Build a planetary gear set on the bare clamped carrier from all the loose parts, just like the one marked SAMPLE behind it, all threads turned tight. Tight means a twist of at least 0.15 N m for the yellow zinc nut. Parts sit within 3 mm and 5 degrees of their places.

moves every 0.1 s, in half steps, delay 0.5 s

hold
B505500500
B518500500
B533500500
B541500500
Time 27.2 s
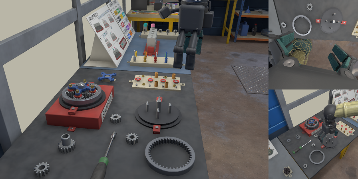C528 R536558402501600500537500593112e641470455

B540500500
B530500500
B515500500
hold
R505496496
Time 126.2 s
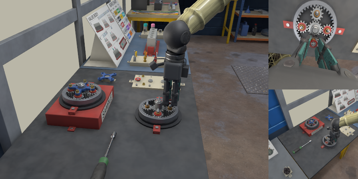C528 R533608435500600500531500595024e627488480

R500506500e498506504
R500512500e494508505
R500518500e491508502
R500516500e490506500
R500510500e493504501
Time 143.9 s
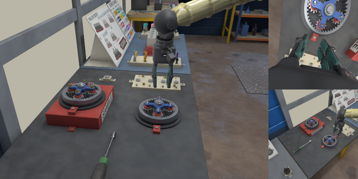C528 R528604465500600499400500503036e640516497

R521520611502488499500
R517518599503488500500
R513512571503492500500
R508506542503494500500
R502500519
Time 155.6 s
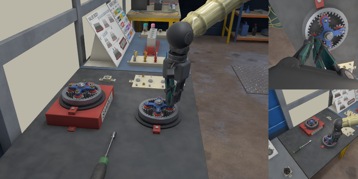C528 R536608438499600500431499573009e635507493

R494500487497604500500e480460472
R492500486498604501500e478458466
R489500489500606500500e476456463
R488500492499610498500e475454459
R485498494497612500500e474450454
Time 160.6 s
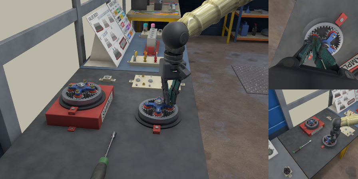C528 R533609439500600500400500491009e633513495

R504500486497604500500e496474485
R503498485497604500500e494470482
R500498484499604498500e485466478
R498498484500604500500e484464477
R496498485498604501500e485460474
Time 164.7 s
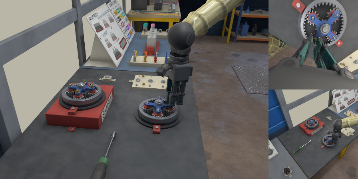C528 R537608436500600500466500594014e634505491

R487500500500396500500e492518506
R489500499500412500500e491514505
R493500498500452500500e497506502
R498498497501484502485
R500498497501498502500
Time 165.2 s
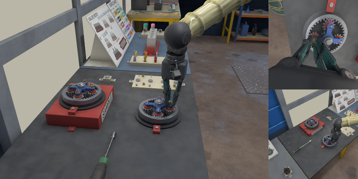C528 R534609438500600500403500525014e634512495

hold
hold
R502498499500516500500
R507498499500556500500e507496499
R511500501497590500500
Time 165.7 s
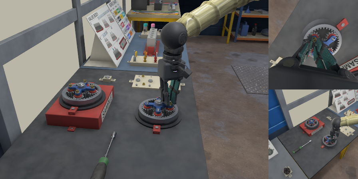C528 R532609438500600500406500466012e632514496

R513500497497604500500
R512500496499604498500e504480492
R512498493500604497500e501480492
R510498490499604498500e501476489
R508498488499604498500e497472487
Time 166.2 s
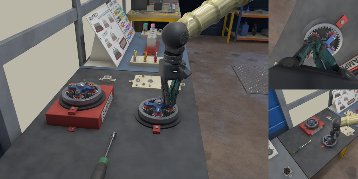C528 R532609439500600501401500483009e633513495

R507498487499604498500e495470484
R503498485499604498500e492468483
R503498485498604501500e489468480
R500498484498604501500e488464479
R496498485497604500500e485464474
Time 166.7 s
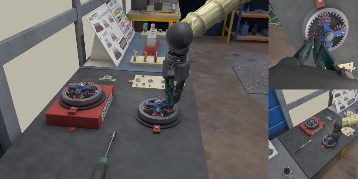C528 R536609438500600500430500571009e634508493

R494498487497604500500e482462471
R492498486497604500500e481460469
R490498487500606500500e476456466
R487498490500608500500e475454461
R487498493498610501500e476452457
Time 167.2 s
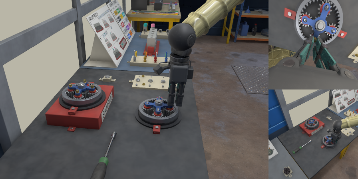C528 R537609434499600501519499598009e632499488

R486498496498610501500e477450455
R486498498498610501500e475450449
R487498503500604500500e475452446
R491498502500568500500e484468464
Re493486485
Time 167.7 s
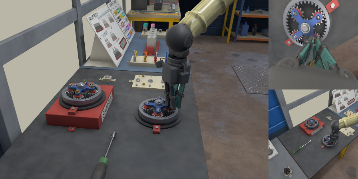C528 R534609431500600500593499538009e626488479

hold
hold
R499498498500500500510
R499498498500500500505
hold
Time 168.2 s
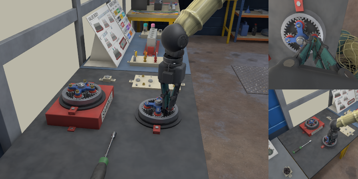C528 R531609432500600500587500451009e620476467

hold
R503500498500474500500
R509500495501430502500e520534538
R515500496501398502500e528550554
R516500500502390499500e528552554
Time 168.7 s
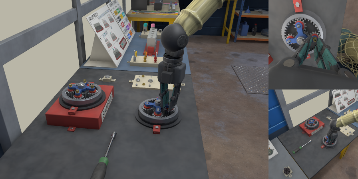C528 R531609431500600500586500450017e619476467

R512500503502390499500e526550549
R512500503500392500500e526550543
R512500506500392500500e525548539
R510500510501394502500e523546535
R507502509503394500500e520544532
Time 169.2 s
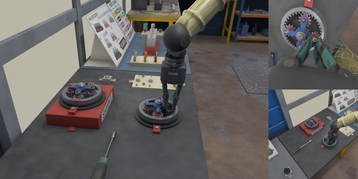C528 R533609431500600500600500492014e623482474

R505500509502396499500e517540528
R503500510502396499500e514538524
R500500513500396500500e513536523
R497500512500396500500e511534520
R494500512500396500500e506530518
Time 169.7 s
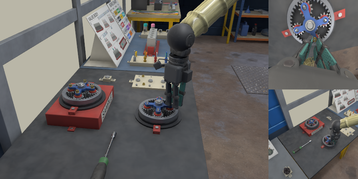C528 R536609433500600500560500580014e630495485

R493500511503396500500e504528515
R492500509503396500500e500526513
R489500506501396502500e497524510
R488500504500396500500e495520509
R487500503500396500500e492520506
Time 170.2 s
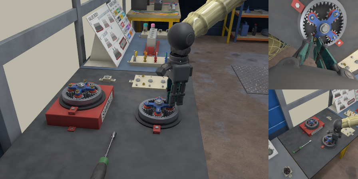C528 R537609436500600500468500595014e634505492

R487498500501396502500e491518505
R488498497501408502500e491516505
R493500498500446500500
R499502498500484500485
hold
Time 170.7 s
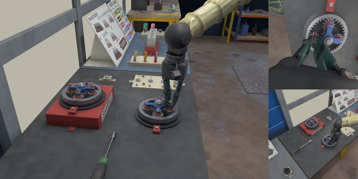C528 R534609438500600500404500527014e634512495

hold
hold
R502498499500512500500
R506498501500550500500
R510498500500588500500e509484495
